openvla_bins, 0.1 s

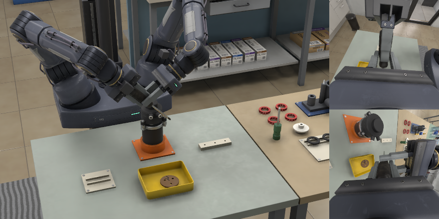R -70 -36 1724, 64 49 59, 67 -73 -11, 29. L -65 -33 1727, -75 66 4, -38 -47 80, 31. Base. Camera 1146, -2 -85 -52

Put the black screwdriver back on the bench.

128 128 128 128 128 128 43 128 128 128 128 128 128 43 128 128 128
